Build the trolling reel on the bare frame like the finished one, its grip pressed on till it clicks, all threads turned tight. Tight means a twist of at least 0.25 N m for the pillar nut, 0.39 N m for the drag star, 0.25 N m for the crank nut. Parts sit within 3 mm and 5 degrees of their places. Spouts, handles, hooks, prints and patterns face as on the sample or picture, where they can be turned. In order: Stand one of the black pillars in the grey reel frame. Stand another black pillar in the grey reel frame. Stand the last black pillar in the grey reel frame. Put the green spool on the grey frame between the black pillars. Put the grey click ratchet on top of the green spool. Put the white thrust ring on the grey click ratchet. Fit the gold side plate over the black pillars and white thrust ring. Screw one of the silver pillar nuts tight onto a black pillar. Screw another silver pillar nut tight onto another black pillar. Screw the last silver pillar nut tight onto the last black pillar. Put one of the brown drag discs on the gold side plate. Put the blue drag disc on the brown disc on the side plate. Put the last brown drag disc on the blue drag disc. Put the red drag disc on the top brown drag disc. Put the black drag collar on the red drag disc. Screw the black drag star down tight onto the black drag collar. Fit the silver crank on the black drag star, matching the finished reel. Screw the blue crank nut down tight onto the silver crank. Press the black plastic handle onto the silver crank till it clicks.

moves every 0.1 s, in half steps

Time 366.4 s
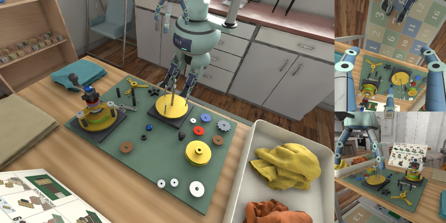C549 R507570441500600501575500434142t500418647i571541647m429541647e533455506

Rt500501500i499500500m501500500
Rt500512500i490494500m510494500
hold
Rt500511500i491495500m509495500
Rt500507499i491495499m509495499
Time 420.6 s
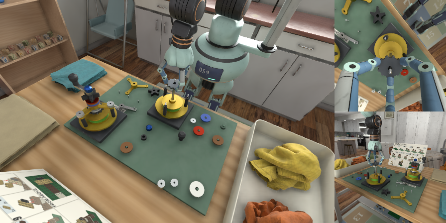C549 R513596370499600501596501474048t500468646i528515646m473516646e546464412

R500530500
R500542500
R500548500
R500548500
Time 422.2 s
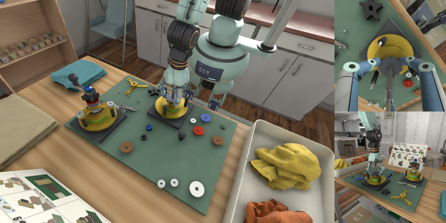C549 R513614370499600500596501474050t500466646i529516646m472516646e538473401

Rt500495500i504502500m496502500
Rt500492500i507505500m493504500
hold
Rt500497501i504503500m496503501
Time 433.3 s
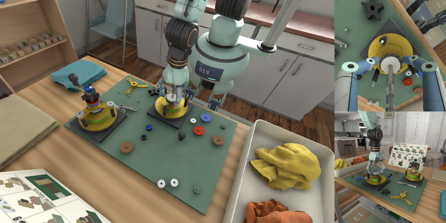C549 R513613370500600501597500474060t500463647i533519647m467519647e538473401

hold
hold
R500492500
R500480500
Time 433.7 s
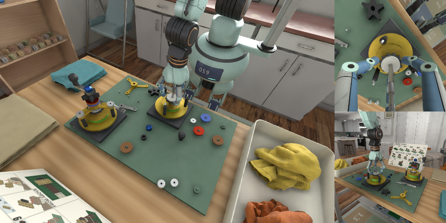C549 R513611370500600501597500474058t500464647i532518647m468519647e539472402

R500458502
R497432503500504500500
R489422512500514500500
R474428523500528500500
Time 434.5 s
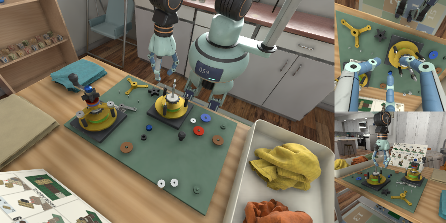C549 R498594383500600501566500425048t500469646i528516647m472516646e542463417

R427544561500582500500t500511497i486492495m514492495
R427548561500582502500t500500501i499500500m501500500
R429548562500582502500t500497501
R429550562500582502500
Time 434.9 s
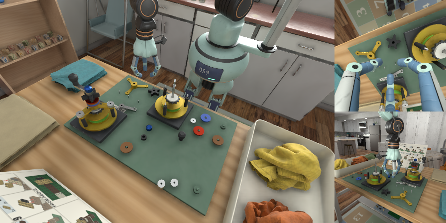C549 R484603394501600500516500401039t500471646i523514645m477514645e529469417

R434550557500576502500
R441550550500566502500
R454550539500552500500
R465552529500540500500
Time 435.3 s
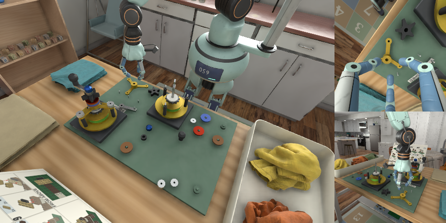C549 R470616406501600500463500407046t500469647i526515646m474516646e516478419

R478546517502524502500
R492536508502510502500
R500524502
hold
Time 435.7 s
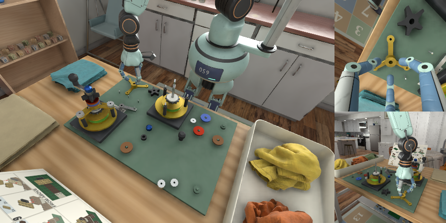C549 R468623408500600500456500410046t500469647i526515646m474516646e510484418

hold
hold
R500508500
R498516500
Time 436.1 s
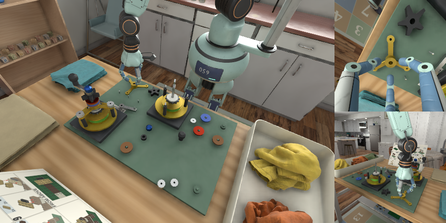C549 R468624408500600500456500410046t500469647i526515646m474516646e509484418

R496528499
R496534501t500505500i496498500m504498500
R498528502
R500518500t500505500i496497500m504498500
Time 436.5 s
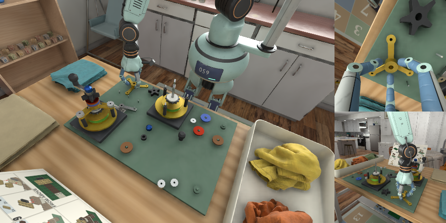C549 R468630408500600500456500410039t500473647i523514646m476514646e506489417

Rt500505500i496497500m504497500
R500504500t500505500i496497500
R500500500t500505500i496498500m504497500
Rt500505500i500501500m504498500
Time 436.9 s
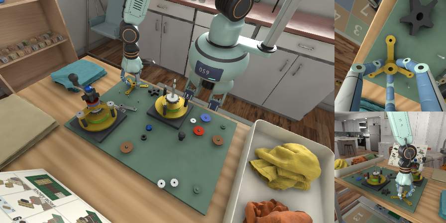C549 R468631408500600500456500410030t500478647i521512647m480511646e505490416

Rt500501500i501501500m504498500
Rt500501500i498499500m501500500
Rt500507497i490494496m507496497
Rt500512495i485491493m513492493
R500498500
R500488500
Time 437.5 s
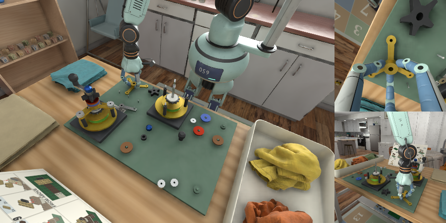C549 R468630408500600500456500410027t500480647i520512646m482510646e505489416

R502474500t500511495
R507450495i486491494m513493494
R513430489t500512495i485491493m514492493
R528422478t500513494i483489492m516491492
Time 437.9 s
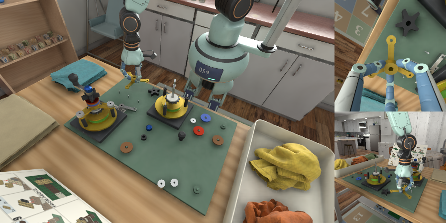C549 R470619406500600500456500410027t500480646i520512647m482510646e511482418

R543420465t500515493i481488490m518490490
R556428453500502498500
R563440447500504498500
R566444445500504500500m517491491
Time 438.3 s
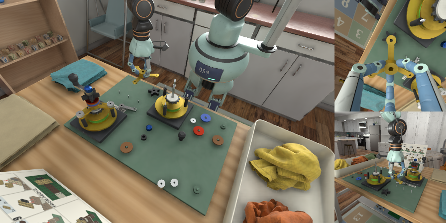C549 R482604396500600501454500411026t500480646i520512647m482510646e526471417

R566446443498504500500
R566448445
R566446445500502498500
R564448445500504498500
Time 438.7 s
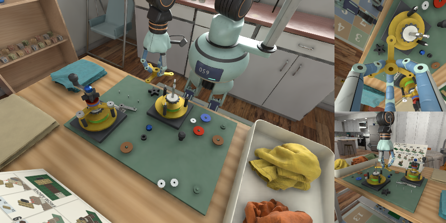C549 R497592384499600501452500412026t500480646i520512647m482510646e541463418

R564448445
R563450447498502498500
R559456450498502498500
R544472461
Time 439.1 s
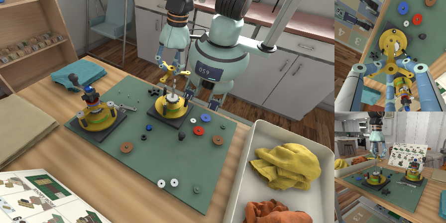C549 R510582372500600500451500413026t500480646i520512647m482510646e551459421

R531490472500502500500
R515506487
R503516497
R500512500498500498500
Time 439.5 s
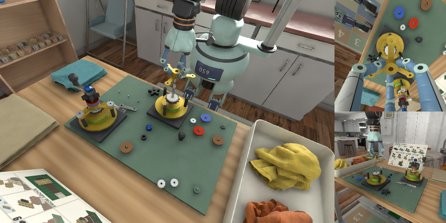C549 R513583370500600500450500413026t500480646i520512647m482510646e552460419

hold
R500500500
hold
hold
R499510504500498500500
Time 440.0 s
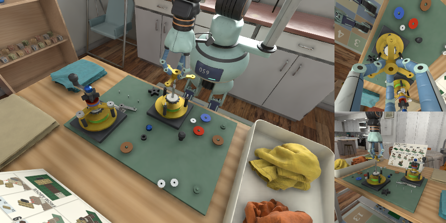C549 R513583370500600500450500413026t500480646i520512647m482510646e551460419

R497522505498498498500
R497534503498498498500
R498540502
R500534500
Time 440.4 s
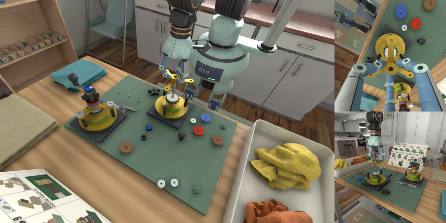C549 R513590371502600499451500413026t500480646i520512647m482510646e548462416

R500524500
R502526500i481487489
R502532500
R500542500
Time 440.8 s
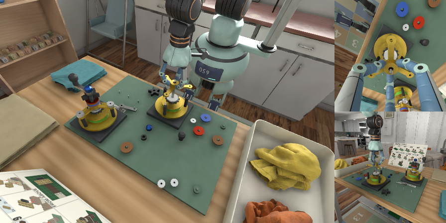C549 R513597371501600499451500413026t500480646i520511646m482510646e545464412

R498546500
R500538500
R500524500
R500518500
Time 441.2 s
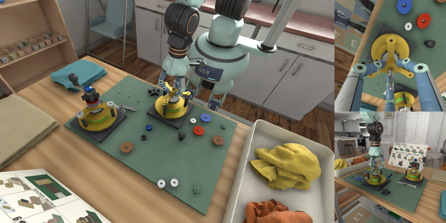C549 R513605371501600499451500413026t500480646i520511646m482510646e541468407

R500518500
R500518500
R500516500
R500510500
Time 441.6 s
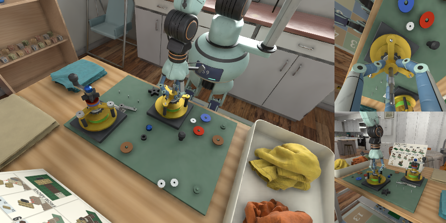C549 R513609371501600500451500413026t500480646i520511646m482510646e539470405

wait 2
Rt500511496i485490493m513494494
Rt500504498i495497498m505498498
Rt500499500i501500500m499500500
Rt500497500i503502500m497501500
Rt500495500i504502500m496502500
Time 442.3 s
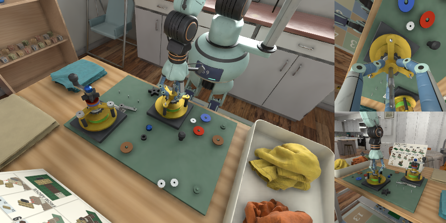C549 R513609371501600499451500413030t500478647i522512647m481510646e539471404

Rt500492500i506503500m493504500
Ri504502500
Rt500496500i502501500m496503501
hold
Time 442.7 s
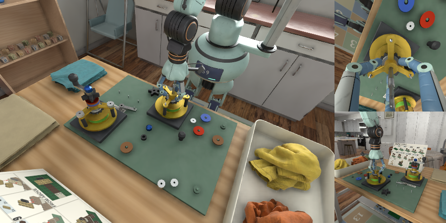C549 R513609371501600499451500413044t500470647i526515647m474515647e539471404

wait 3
R500498500
R500488500
R500474500
R502450500
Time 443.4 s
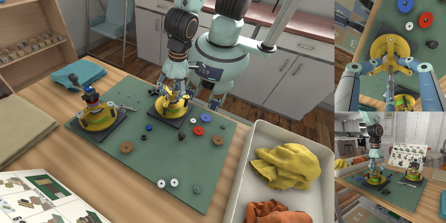C549 R513607371501600499451500413044t500470647i526515647m474515647e541469406

R502428500500498500500
R509414496500494500500
R517418489500490500500i499500500m501500500
R529448480502480500500t500506498i492495497m509495497
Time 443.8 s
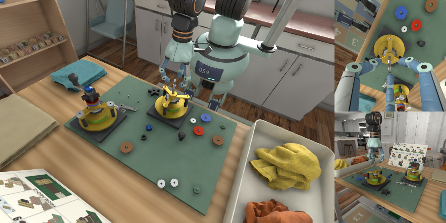C549 R515590370501600499455499411044t500470647i526515647m474515647e549461416

R541482472502472500500t500503500i497499500m502499500
R552520462500464500500t500508498i489494496m511494496
R559548458500460500500t500498501i501501501m499501501
R559568458500460500500t500498501i502501501m498501501
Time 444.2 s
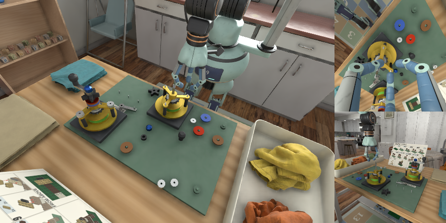C549 R524590363501600500475500403030t500476645i519511645m481511645e552463412

R553578463500464500500t500497501
R541586472500472500500
R532592478500478500500
R520588486498486500500
